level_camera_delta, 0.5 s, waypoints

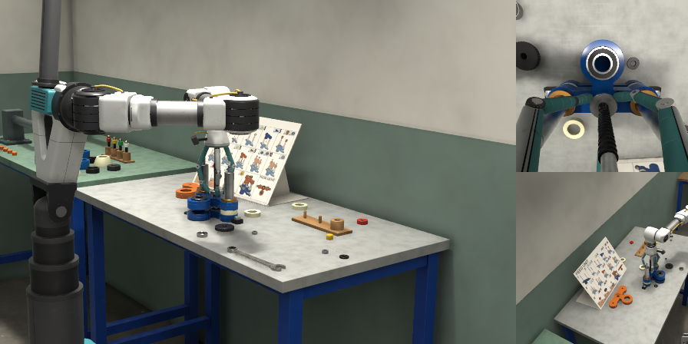R -123 566 2393, 0 100 0, -12 0 99, 37, tips 0 -23 198, 23 14 199, -21 13 199. Base. Camera 644, 0 21 98, 100 -1 0

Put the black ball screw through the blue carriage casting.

R500503501500500500487t500502499i496498499m504498499 B500500500
